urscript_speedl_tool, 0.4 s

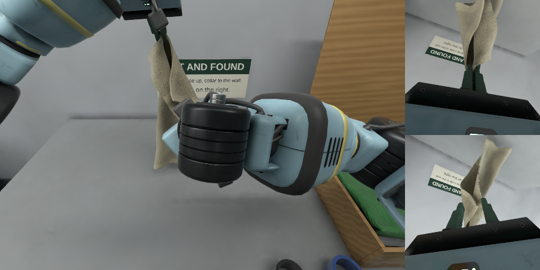R -22 228 324, -16 48 86, -78 47 -41, 40. L -97 101 482, -1 77 64, -100 5 -8, 3. Base. Head 0 40. Camera 604, 0 64 77, 100 0 0

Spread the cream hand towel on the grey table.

speedl(in_tool([-0.079, 0.017, 0.036, 0.36, -0.28, 0.22]), a=5) # right
rq_move(163) # right
speedl(in_tool([0.000, 0.000, 0.000, 0.00, 0.00, 0.00]), a=5) # left
rq_move(243) # left
set_base([0.000, 0.000, 0.000])
set_head([0.00, 0.00])
